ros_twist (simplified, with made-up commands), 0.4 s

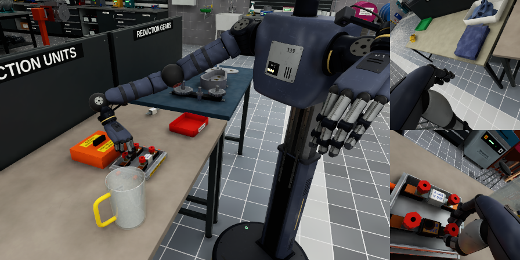R 567 -328 63, 1 0 -100, -32 95 0, 21, tips 17 28 124, 24 63 126, 6 64 125, -10 42 57, -22 42 51. L 439 371 446, 0 0 -100, -100 0 0, 96, tips 15 12 123, 21 -106 124, 4 -106 125, -13 -107 122, -28 -104 102. Base. Camera 864 550 659, -51 -71 -48, -82 58 2

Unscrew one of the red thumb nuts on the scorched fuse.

right_twist: {linear: {x: 0.001, y: -0.001, z: 0.002}, angular: {x: 0.00, y: 0.00, z: 0.00}}
right_gripper: {position: 0.030}
right_thumb: {thumb_x: 0.001, thumb_y: -0.020, thumb_z: 0.001}
right_index: {index_x: 0.001, index_y: 0.017, index_z: 0.001}
right_middle: {middle_x: 0.000, middle_y: 0.015, middle_z: 0.001}
right_ring: {ring_x: 0.000, ring_y: 0.000, ring_z: 0.000}
right_little: {little_x: 0.000, little_y: 0.000, little_z: 0.000}
left_twist: {linear: {x: 0.000, y: 0.000, z: 0.000}, angular: {x: 0.00, y: 0.00, z: 0.00}}
left_gripper: {position: 0.096}
left_thumb: {thumb_x: 0.000, thumb_y: 0.000, thumb_z: 0.000}
left_index: {index_x: 0.000, index_y: 0.000, index_z: 0.000}
left_middle: {middle_x: 0.000, middle_y: 0.000, middle_z: 0.000}
left_ring: {ring_x: 0.000, ring_y: 0.000, ring_z: 0.000}
left_little: {little_x: 0.000, little_y: 0.000, little_z: 0.000}
cmd_vel: {linear: {x: 0.000, y: 0.000}, angular: {z: 0.000}}
